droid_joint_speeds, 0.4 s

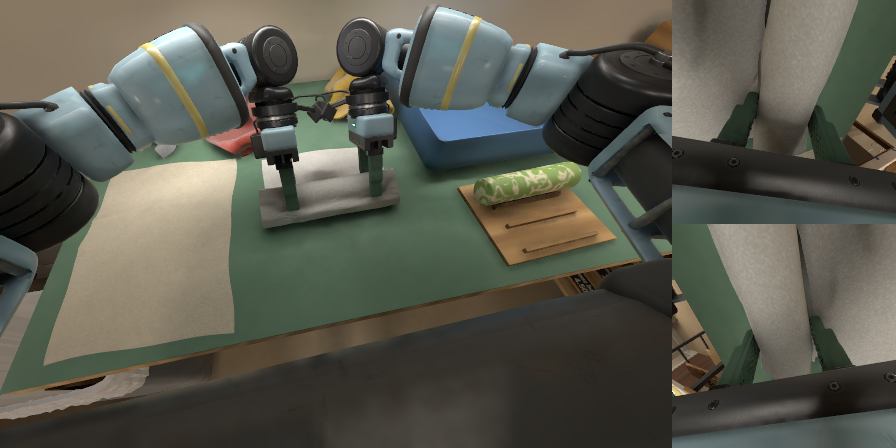R joints 121 25 -91 76 113 -107 -35, 504 -142 30, -52 1 -86, 86 -1 -52, 52. L joints 121 3 -90 59 114 -106 -31, 504 4 31, -52 1 -86, -86 0 52, 52. Torso joints 302. Base. Head -12 58. Camera 213 -14 388, 52 -11 -85, -21 -98 0

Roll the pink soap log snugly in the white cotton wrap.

[0.07, 0.03, 0.03, 0.09, -0.02, 0.01, 0.07, 0.55, 0.10, 0.04, -0.03, 0.12, 0.02, 0.05, 0.06, 0.55, -0.003, 0.000, 0.000, 0.000, 0.00, 0.00]
